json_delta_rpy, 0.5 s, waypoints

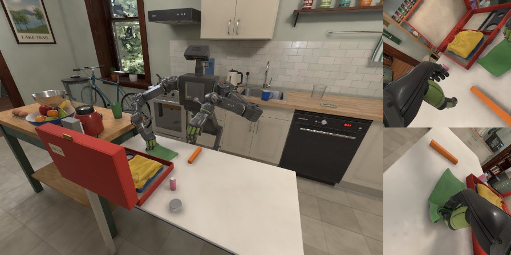R 496 -128 814, 1 3 -100, 20 98 3, 2, tips 16 42 121, 21 58 124, 4 59 124, -13 57 122, -28 59 109. L 514 207 999, 0 -1 -100, -94 34 -1, 60, tips 15 -9 124, 21 -84 125, 4 -84 126, -13 -84 122, -28 -87 109. Base. Camera 1263 560 1469, -80 -40 -45, -45 89 1

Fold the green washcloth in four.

{"right": {"position": {"x": 1.2, "y": 7.3, "z": -1.9}, "rotation": {"roll": -0.1, "pitch": 0.1, "yaw": 0.0}, "grip": 0.07, "thumb": {"thumb_x": -0.8, "thumb_y": -5.2, "thumb_z": 2.2}, "index": {"index_x": 0.1, "index_y": -2.1, "index_z": 0.0}, "middle": {"middle_x": 0.0, "middle_y": -0.6, "middle_z": 1.0}, "ring": {"ring_x": 0.0, "ring_y": -2.8, "ring_z": 0.0}, "little": {"little_x": -0.1, "little_y": -3.0, "little_z": 0.0}}, "left": {"position": {"x": 0.3, "y": 0.1, "z": -0.2}, "rotation": {"roll": 0.0, "pitch": 0.1, "yaw": 0.0}, "thumb": {"thumb_x": 0.1, "thumb_y": -0.1, "thumb_z": 0.0}, "index": {"index_x": 0.0, "index_y": -0.2, "index_z": 0.0}, "middle": {"middle_x": 0.0, "middle_y": -0.2, "middle_z": 0.0}, "ring": {"ring_x": 0.1, "ring_y": 0.2, "ring_z": -0.1}, "little": {"little_x": 0.1, "little_y": -0.1, "little_z": 0.0}}, "base": {"forward": -0.1, "left": 0.0, "turn_left": 0.0}}
